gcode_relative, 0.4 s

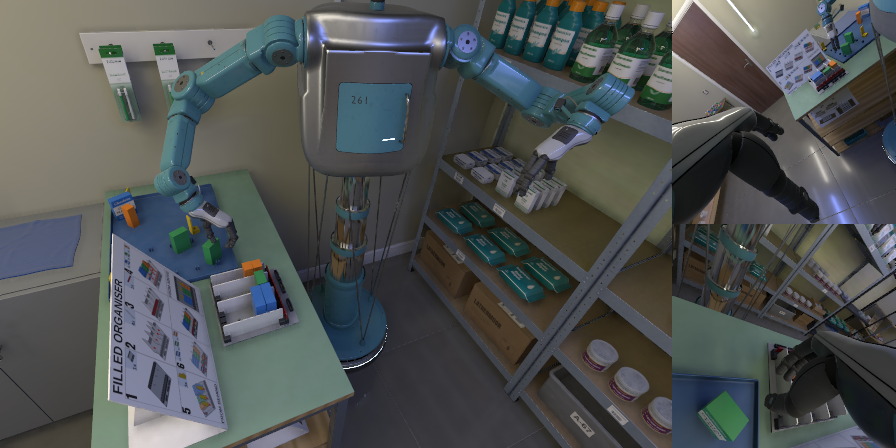R 213 -438 120, -1 -3 -100, 31 95 -3, 31, tips 15 24 125, 21 69 125, 4 70 125. L 400 329 422, 0 0 -100, -42 91 0, 96, tips 15 12 123, 21 -106 124, 4 -106 125. Base. Camera 1044 -264 857, -76 15 -63, 14 99 6

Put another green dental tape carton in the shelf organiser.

T1 G91 G1 X-35.1 Y-32.6 Z-9.5 A-1.6 B0.7 C-10.4 S31.0
